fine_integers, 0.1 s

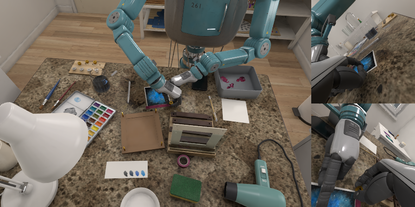R 529 -94 15, -5 0 -100, 14 99 -1, 7, tips 16 34 125, 25 55 126, 7 56 126. L 452 -96 -10, 16 -26 -95, -50 81 -31, 0, tips 32 -78 94, 29 -110 121, 6 -40 64. Base. Camera 1035 -75 672, -59 -11 -80, -17 98 0
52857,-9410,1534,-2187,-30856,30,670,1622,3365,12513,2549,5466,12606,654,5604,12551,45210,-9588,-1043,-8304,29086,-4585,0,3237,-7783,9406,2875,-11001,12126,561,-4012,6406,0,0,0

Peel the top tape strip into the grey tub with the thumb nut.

53349,-9772,1234,-2189,-30915,-69,0,1657,5439,11807,2208,4441,12218,590,4718,12154,45179,-9578,-1306,-8284,29148,-4419,0,3215,-7752,9428,2897,-10708,12232,559,-3947,6428,3,-16,0
